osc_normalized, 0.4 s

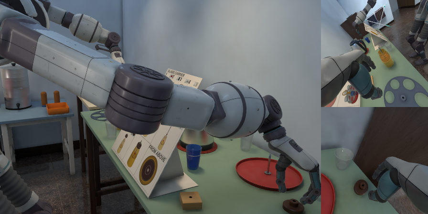R 863 -467 76, -1 0 -100, 50 -87 0, 45, tips 21 25 153, 30 90 155, 6 91 154. L 490 594 230, 1 0 -100, -25 97 0, 74, tips 21 -11 153, 30 -105 155, 5 -106 155. Base. Camera 274 -1059 534, 27 92 -27, 96 -28 2

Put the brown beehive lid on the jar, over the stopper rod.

[0.055, 0.037, 0.006, 0.000, 0.000, 0.000, 0.31, -0.001, 0.012, 0.000, 0.000, -0.010, 0.003, 0.000, -0.006, 0.002, 0.000, 0.000, 0.000, 0.000, 0.000, 0.000, -0.25, 0.000, 0.000, 0.000, 0.000, 0.000, 0.000, 0.000, 0.000, 0.000, 0.000, 0.000, 0.000]
